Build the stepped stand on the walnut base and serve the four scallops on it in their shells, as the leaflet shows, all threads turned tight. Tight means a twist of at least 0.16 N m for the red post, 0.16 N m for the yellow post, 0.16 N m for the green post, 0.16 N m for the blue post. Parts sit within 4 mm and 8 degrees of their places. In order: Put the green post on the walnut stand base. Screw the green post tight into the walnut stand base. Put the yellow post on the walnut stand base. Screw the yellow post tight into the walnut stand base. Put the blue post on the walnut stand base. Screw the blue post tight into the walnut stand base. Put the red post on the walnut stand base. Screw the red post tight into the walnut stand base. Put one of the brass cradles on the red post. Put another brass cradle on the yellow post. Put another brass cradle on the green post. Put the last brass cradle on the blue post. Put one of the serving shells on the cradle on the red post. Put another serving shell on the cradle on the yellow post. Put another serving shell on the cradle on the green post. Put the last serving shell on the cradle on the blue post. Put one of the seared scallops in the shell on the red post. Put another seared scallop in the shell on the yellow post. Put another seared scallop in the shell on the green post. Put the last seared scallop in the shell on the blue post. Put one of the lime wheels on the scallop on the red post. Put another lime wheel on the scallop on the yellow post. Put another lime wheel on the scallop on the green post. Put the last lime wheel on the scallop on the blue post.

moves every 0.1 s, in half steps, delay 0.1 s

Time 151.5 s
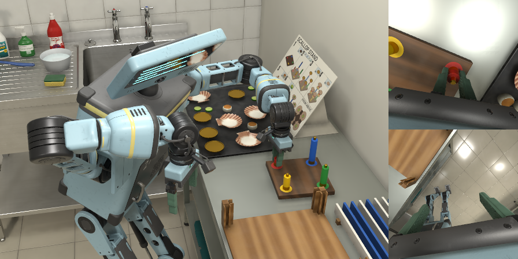C534 R486731511500600499458499409110e413668489 L569793631500600500481500598023e547733704

L500500500500610497500
L500500500498610499500e500496500
L500500500500610500500
L500500500500612500500
L500500500498610499500e499496502
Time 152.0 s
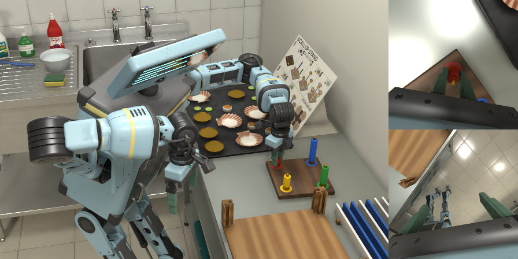C534 R486731511500600499458499409110e413668489 L569793631500600500575500566023e547732704

L500500500498612499500
L500500500500612500500
L500500500500612500500
L500500500498610499500e500496500
L500500500498610499500
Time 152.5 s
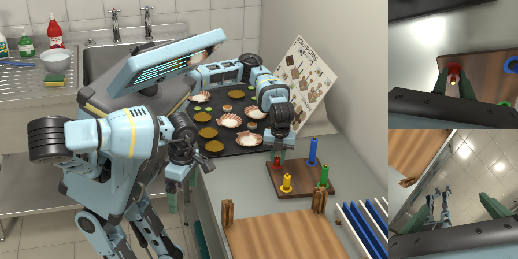C534 R486731511500600499458499409110e413668489 L569793631499600500595501469023e547732704

L500500500500612497500
L502500501500612497500e500494500
L502500501498610499500
L502500501498612499500
L502500501498610499500
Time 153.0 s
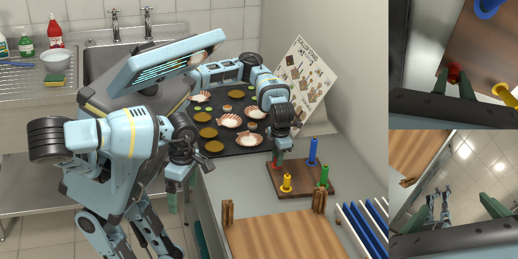C534 R486731511500600499458499409110e413668489 L569793631499600500521500402023e548731704

L500500500498610499500e500494500
L500500500498612499500
L500500500498610499500
L500500500498612499500
L500500500498586499500e500494500
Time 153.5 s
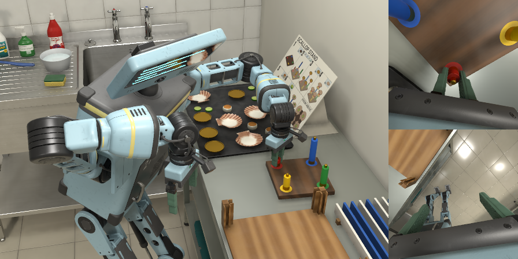C534 R486731511500600499458499409110e413668489 L569793631500600501426500432023e548731703

L500500500498542499500
hold
hold
L500500500500500500510
L500500500500500500509
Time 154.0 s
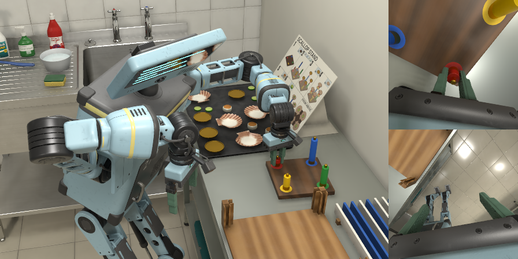C534 R486731511500600499458499409110e413668489 L569793631500600500410500456023e548730704

hold
hold
L500500500500492500500
L500500500500454500500
L500500500500412500500
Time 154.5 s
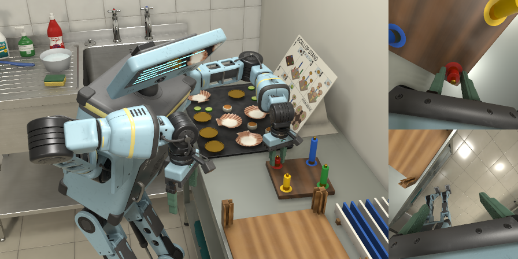C534 R486731511500600499458499409110e413668489 L569793631500600500413500451032e548730704

L500500500500392500500
L500500500500390500500e500498500
L500500500499390502500
L500498500499388502500
L502500501502388501500
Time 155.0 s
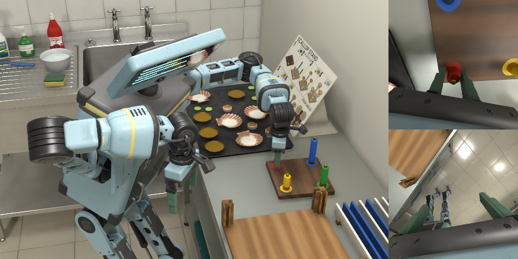C534 R486731511500600499458499409110e413667489 L569793631500600500483500401032e547731704

L502500501502390501500e501500498
L500500500500390500500
L498500499500390500500
L498502499500390500500e500500500
L500500500500388500500
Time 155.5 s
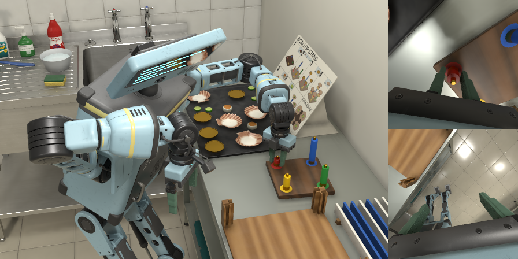C534 R486731511500600499458499409110e413668489 L569793631500600500583500445032e547732704

L500498500500390503500
L500500500500390503500
L500500500500390500500e501500498
L500500500500390500500
L500500500500390500500
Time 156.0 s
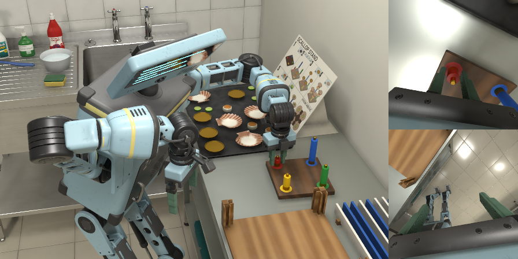C534 R486732511500600499458499409110e413668489 L569793631500600500590500544032e547732704

L500500500500388500500e500500500
L500500500499388502500
L500500500499390502500
L500500500502390501500e500500500
L500500500502388501500
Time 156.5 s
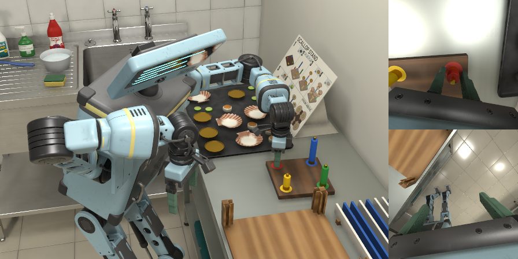C534 R486731511500600499458499409110e413668489 L569793631500600500508500600032e547733704

L500500500500388500500
L500502500500398500500
L500500500500436500500
L500500500500476500500
hold
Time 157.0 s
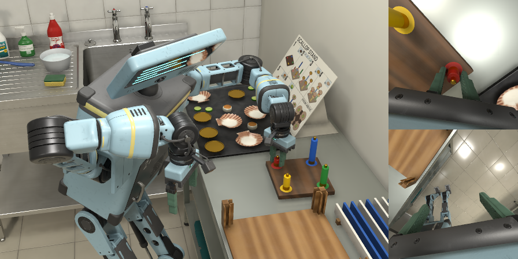C534 R486731511500600499458499409110e413668489 L569793631500600500433500574032e547734704

L500500500500500500481
hold
hold
hold
L500500500500508500500e502492501
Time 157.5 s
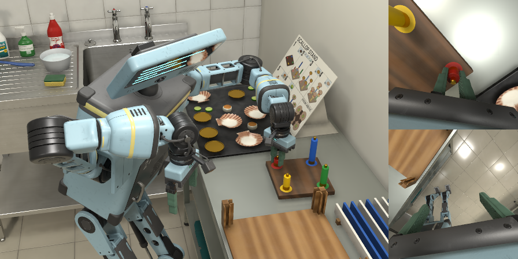C534 R486731511500600499458499409110e413668489 L569793631500600500433500574023e547734704

L500500500500546500500e502492501
L500500500500588500500
L500500500500608500500
L500500500500610500500e500494500
L500500500498610499500
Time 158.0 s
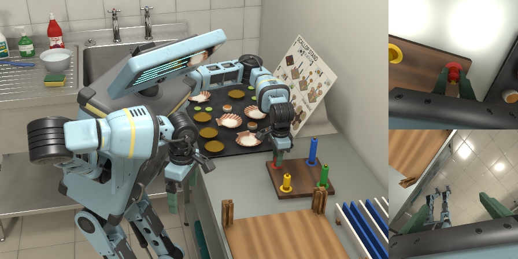C534 R486731511500600499458499409110e413668489 L569793631500600500491500600023e547733704

L500500500498612499500
L500500500500610500500
L500500500500612500500e501496498
L500500500498612499500
L500500500498612499500
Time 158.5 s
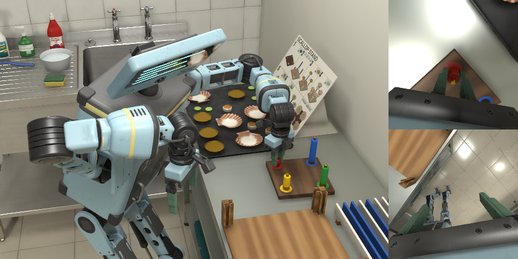C534 R486731511500600499458499409110e413668489 L569793631500600500581500558023e548733704

L500500500498610499500e499494502
L500500500500610500500
L500500500500610500500
L500500500498612499500
L502500501498612499500e499494504
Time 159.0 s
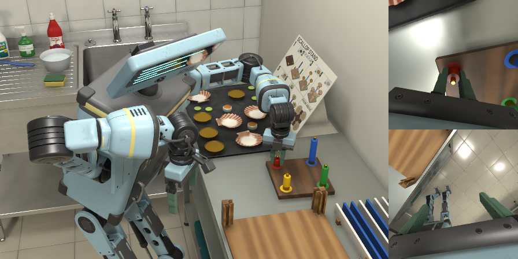C534 R486731511500600499458499409110e413667489 L569793631500600500591500459023e547732704

L502500501498610499500
L502500501500610497500
L502500501498610499500
L502500501498612499500e500494500
L502500501498612499500
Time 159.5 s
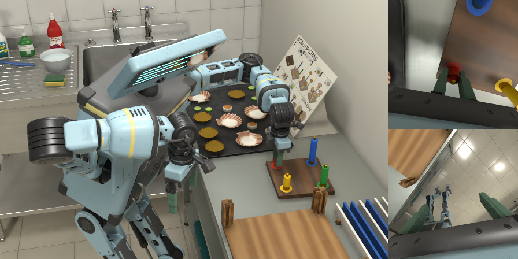C534 R486731511500600499458499409110e413668489 L569793631499600500511500401023e548732704

L502500501498612499500
L500500500498610499500
L500500500498610499500e499494502
L500500500498602499500
L500500500498566499500
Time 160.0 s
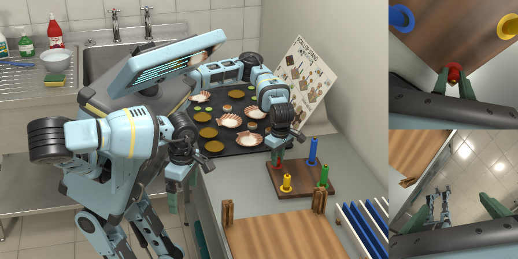C534 R486731511500600499458499409110e413668489 L569793631500600500420500440023e548731704

hold
hold
L500500500500500500500
L500500500500500500510
L500500500500500500509
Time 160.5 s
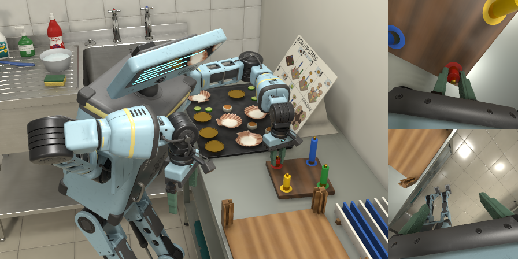C534 R486731511500600499458499409110e413668489 L569793631500600500410500456023e548730704

hold
hold
L500500500500492500500
L500500500500454500500
L500500500500414500500
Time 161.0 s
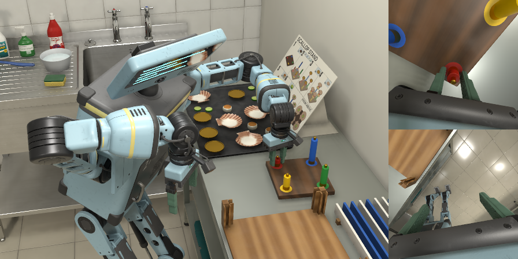C534 R486731511500600499458499409110e413668489 L569793631500600500413500450032e548731704

L500500500500394500500e499498502
L502500501500390500500
L500500500500388500500
L500502500500388500500
L500500500500390500500e501500498
